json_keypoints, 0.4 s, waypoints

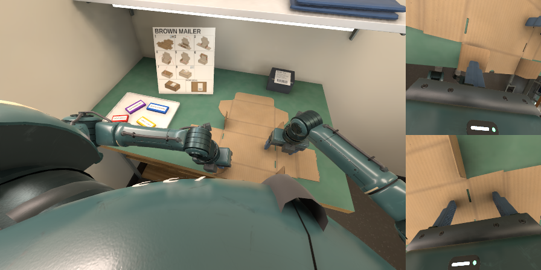R 529 -106 16, 20 3 -98, 15 -99 0, 84. L 354 77 46, 29 -27 -92, 14 -94 32, 0. Base. Head 24 53. Camera 93 30 568, 55 24 -80, 41 -91 0
{"right": {"points": [504.4, -110.1, 133.7, 520.9, -55.0, 16.3, 536.9, -157.5, 16.3]}, "left": {"points": [319.0, 108.7, 155.9, 355.5, 67.4, 48.9, 352.6, 86.2, 42.5]}, "base": [0.0, 0.0, 0.000], "head": [0.421, 0.932]}

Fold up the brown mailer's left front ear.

{"right": {"points": [504.4, -109.7, 114.8, 521.0, -55.6, -3.1, 536.1, -158.5, -2.3]}, "left": {"points": [280.6, 93.6, 159.4, 308.2, 82.0, 42.7, 305.2, 101.8, 41.8]}, "base": [0.1, -0.1, 0.000]}
